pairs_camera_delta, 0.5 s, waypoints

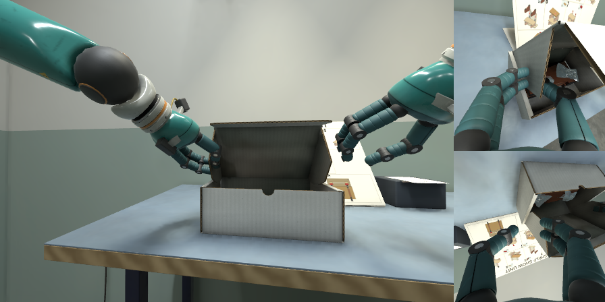R 228 4 310, -28 65 71, -95 -28 -13, 35, tips 0 -27 146, 12 25 147, -12 25 147. L -34 29 396, 52 54 66, 84 -22 -49, 0, tips 0 8 146, 12 -8 146, -12 -8 146. Base. Camera 152, 0 -100 1

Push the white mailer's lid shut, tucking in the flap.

R: position x=+17 y=-53 z=+16 rotation rx=-22.1 ry=+26.8 rz=+18.1 grip=+39 thumb thumb_x=+0 thumb_y=-19 thumb_z=+0 index index_x=+0 index_y=+20 index_z=+0 middle middle_x=+0 middle_y=+20 middle_z=+0 | L: position x=+1 y=+3 z=+1 rotation rx=-0.4 ry=+0.5 rz=+0.3 thumb thumb_x=+0 thumb_y=-18 thumb_z=-10 index index_x=+0 index_y=+10 index_z=-3 middle middle_x=+0 middle_y=+12 middle_z=-5 | base forward=+0 left=+0 turn_left=+0.0
